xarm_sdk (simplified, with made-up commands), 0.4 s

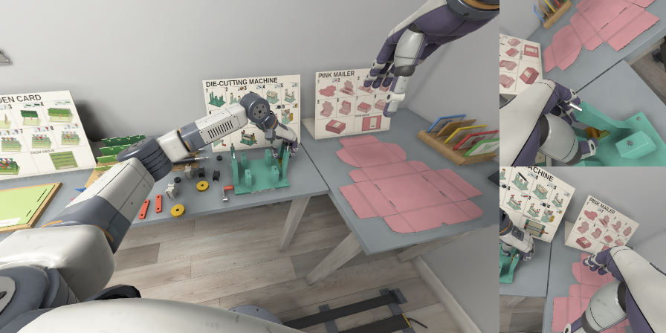R 481 -137 404, 0 0 -100, 100 0 0, 96, tips 15 -12 123, 21 106 124, 4 106 125, -13 107 122, -28 104 102. L 620 6 101, 2 -2 -100, -42 90 -3, 32, tips 15 -24 124, 21 -70 126, 4 -70 125, -13 -71 121, -27 -73 109. Base. Camera 128 18 539, 67 16 -72, 23 -97 0
right.set_servo_cartesian([481.1, -137.3, 404.1, -180.0, 0.0, 90.0])
right.set_gripper_position(850)
right.move_thumb(14.9, -12.0, 123.1)
right.move_index(21.1, 105.6, 124.2)
right.move_middle(3.9, 106.3, 125.3)
right.move_ring(-12.5, 106.7, 121.6)
right.move_little(-28.1, 104.4, 102.2)
left.set_servo_cartesian([619.8, 6.4, 101.3, -178.4, 0.3, -154.8])
left.set_gripper_position(281)
left.move_thumb(15.1, -23.7, 124.5)
left.move_index(20.8, -70.5, 125.5)
left.move_middle(4.1, -70.3, 125.2)
left.move_ring(-12.7, -71.1, 121.2)
left.move_little(-27.3, -73.3, 109.1)
base.move(0.0, 0.0, 0.0)

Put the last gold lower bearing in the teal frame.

right.set_servo_cartesian([480.6, -137.4, 404.6, -180.0, 0.0, 90.0])
left.set_servo_cartesian([618.7, 5.9, 174.4, -178.3, 0.2, -154.8])
left.set_gripper_position(284)
left.move_thumb(15.3, -23.5, 124.5)
left.move_index(20.7, -70.1, 125.5)
left.move_middle(4.1, -70.2, 125.1)
left.move_ring(-12.6, -71.2, 121.2)
left.move_little(-27.2, -73.5, 109.1)
